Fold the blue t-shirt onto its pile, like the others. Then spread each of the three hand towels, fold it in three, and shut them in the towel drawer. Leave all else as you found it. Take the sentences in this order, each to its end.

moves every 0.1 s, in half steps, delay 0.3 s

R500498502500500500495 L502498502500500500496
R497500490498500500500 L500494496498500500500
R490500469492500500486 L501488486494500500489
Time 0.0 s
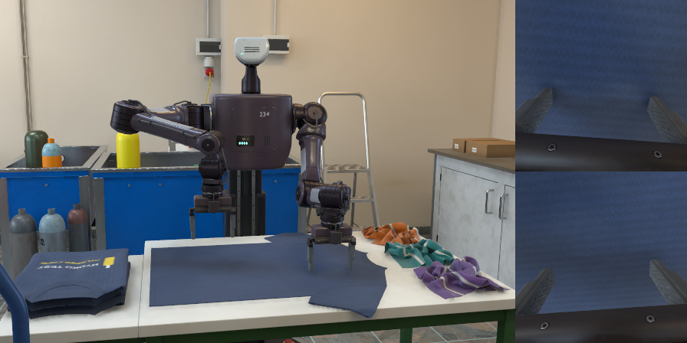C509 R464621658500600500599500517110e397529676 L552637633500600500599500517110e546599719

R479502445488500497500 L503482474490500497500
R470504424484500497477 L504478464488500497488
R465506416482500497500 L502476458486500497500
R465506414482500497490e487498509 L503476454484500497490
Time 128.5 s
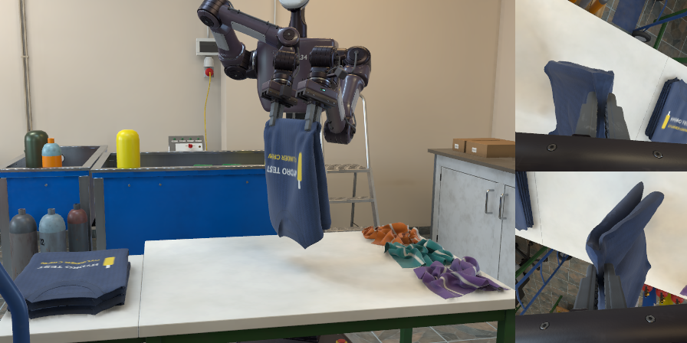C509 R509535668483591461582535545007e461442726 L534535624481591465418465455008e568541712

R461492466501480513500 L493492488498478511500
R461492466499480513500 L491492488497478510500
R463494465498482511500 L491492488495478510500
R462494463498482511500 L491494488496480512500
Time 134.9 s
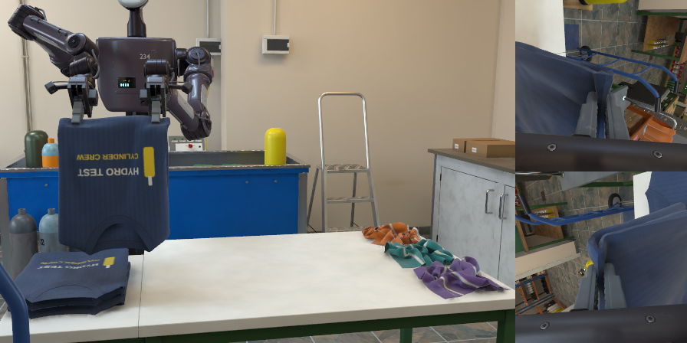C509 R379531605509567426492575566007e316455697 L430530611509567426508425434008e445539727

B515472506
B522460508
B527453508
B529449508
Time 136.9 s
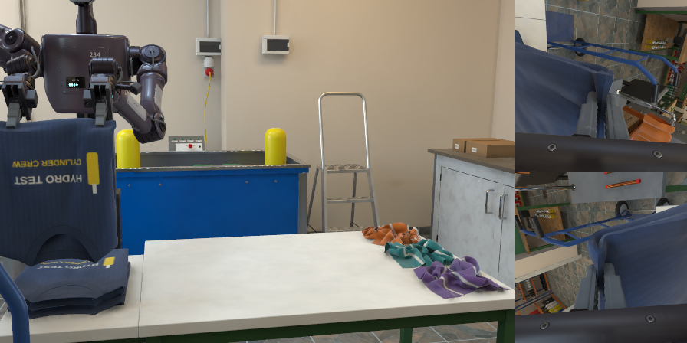C509 R351531575513567427488574566007e283455664 L401531584513567427512426434008e409539701

hold
hold
hold
hold
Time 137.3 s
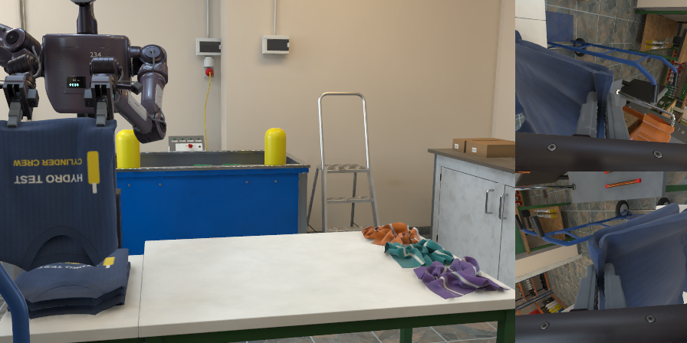C509 R351530576513567427488575566007e283455664 L401530584513567427512426434008e409539701

hold
hold
hold
hold
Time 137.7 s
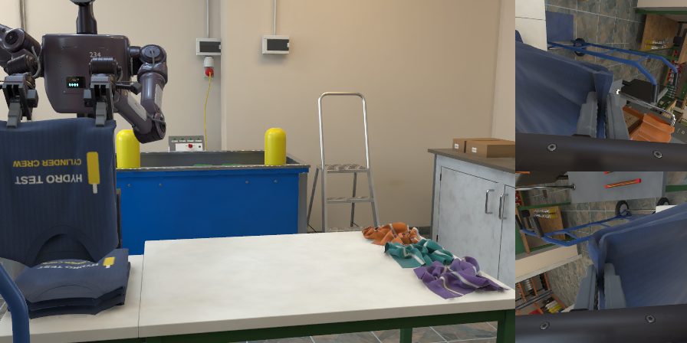C509 R351531576513567427488574566007e283455664 L401530584513567427512426434008e409539701

hold
hold
hold
hold
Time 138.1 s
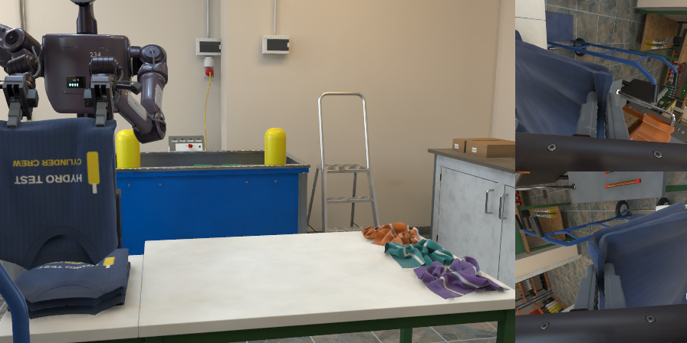C509 R351531576513567427488575566007e283455664 L401530584513567427512426434008e409539701

hold
hold
hold
hold
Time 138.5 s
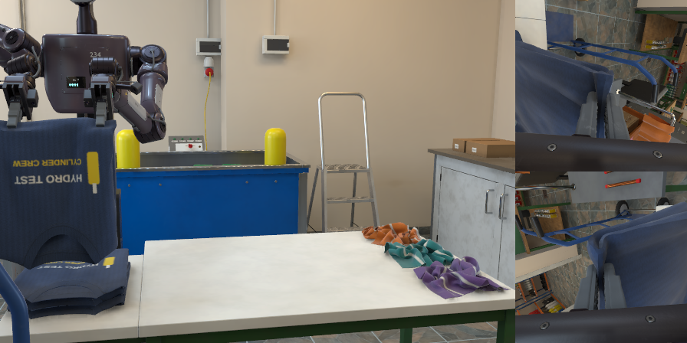C509 R351531576513567427488575566007e283455664 L401530584513567427512426434008e409539701

hold
hold
hold
hold
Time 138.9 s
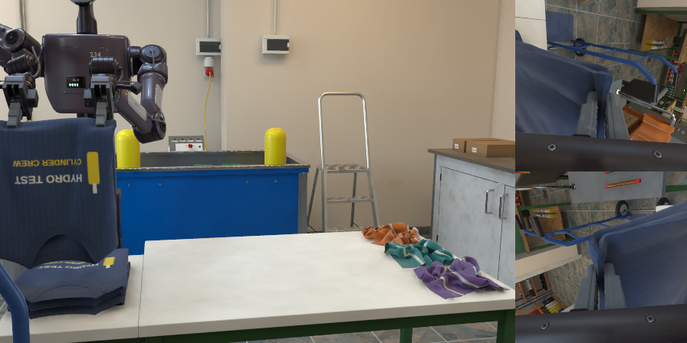C509 R351531576513567427488575566007e283455664 L401530584513567427512426434008e409539701

hold
R504498492 L506498492498500500500
R509498481498500500500 L511498481
R516500469496500500500 L516500469496500500500
R518500461494500500500 L518500459494500500500
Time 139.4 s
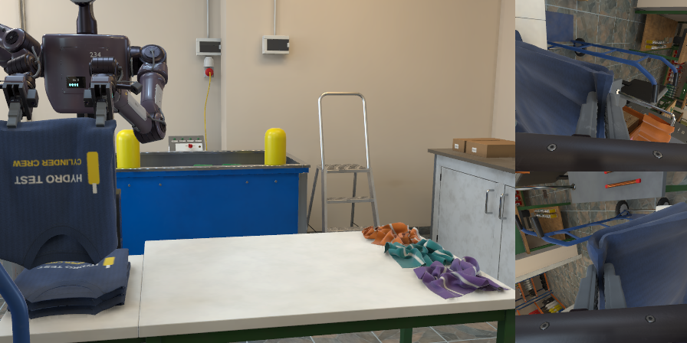C509 R351530575513567427488575566007e283455664 L402530583513566426511425435008e409538701

R521500457494500500500 L521500455494500500500
R519500455494502500500 L517502455494500500500
R515500457494502500500e537540488 L515502457494500500500
R511502457492500500500 L515502457494500500500
